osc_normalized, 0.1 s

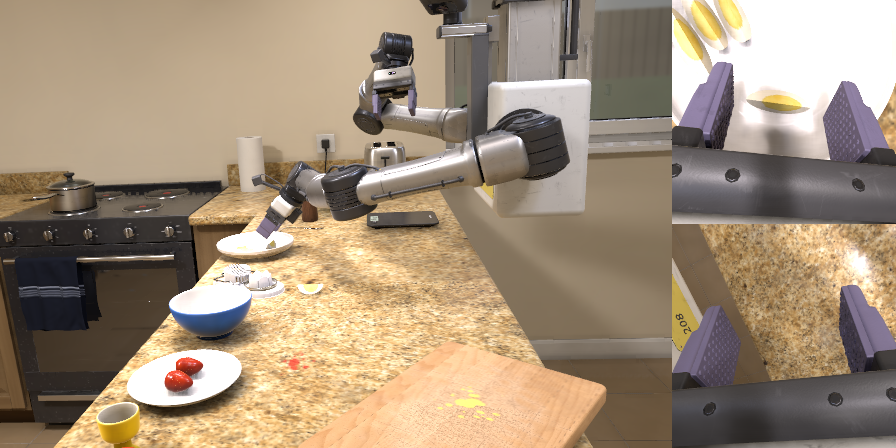R 286 -103 369, 5 51 -86, 97 -23 -9, 74. L 631 -178 68, 63 -11 -77, -16 -99 0, 67. Base. Camera 337 1318 442, 7 -97 -24, -100 -6 -5

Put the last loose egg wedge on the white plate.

[0.068, 0.088, -0.093, 0.009, -0.018, 0.032, -0.57, 0.004, 0.065, 0.095, -0.031, 0.023, 0.008, -0.43, 0.000, 0.000, 0.000]
